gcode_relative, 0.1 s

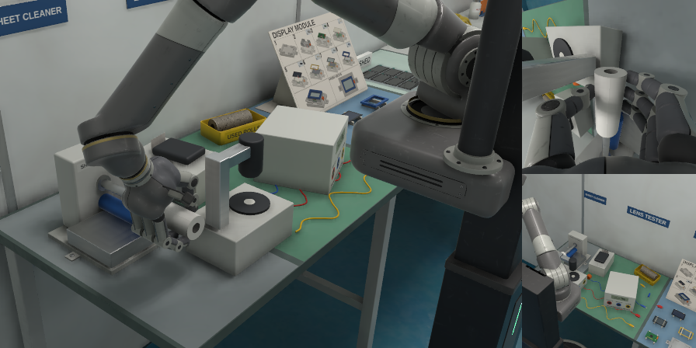R 417 328 120, 3 -57 -82, -1 82 -57, 43, tips 0 -33 175, 30 33 178, 0 33 178, -30 33 178. Base. Camera -319 1040 769, 53 -70 -47, -78 -62 3

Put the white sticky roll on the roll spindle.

G91 G1 X3.4 Y0.1 Z0.4 A0.0 B0.0 C0.0 S28.2
